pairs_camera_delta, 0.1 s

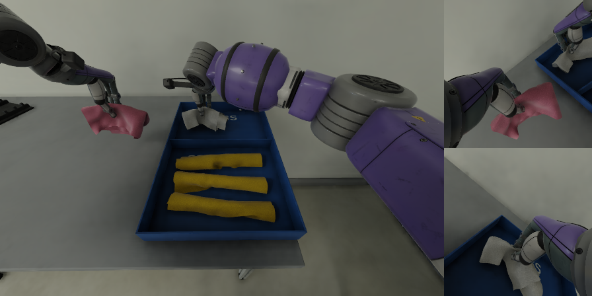R -73 -135 557, -1 62 79, -14 -78 61, 3, tips 15 32 125, 20 50 125, 4 50 126, -13 47 122. L -295 -106 441, 0 69 72, -6 72 -69, 2, tips 14 -32 125, 21 -50 125, 4 -49 126, -13 -48 122. Base. Head 0 46. Camera 1241, 0 -70 -72

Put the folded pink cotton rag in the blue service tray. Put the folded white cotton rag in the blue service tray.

R: position x=+0 y=+13 z=-2 rotation rx=-1.3 ry=+0.0 rz=+0.0 grip=-3 thumb thumb_x=+2 thumb_y=+17 thumb_z=-5 index index_x=+0 index_y=-10 index_z=-4 middle middle_x=+0 middle_y=-5 middle_z=-3 ring ring_x=+0 ring_y=+1 ring_z=+0 | L: position x=+0 y=+0 z=+0 grip=-2 thumb thumb_x=+2 thumb_y=-17 thumb_z=-5 index index_x=-1 index_y=+10 index_z=-4 middle middle_x=+1 middle_y=+5 middle_z=-3 ring ring_x=+0 ring_y=+0 ring_z=-1 | base forward=+0 left=+0 turn_left=+0.0 | head pan=+0.0 tilt=-0.1
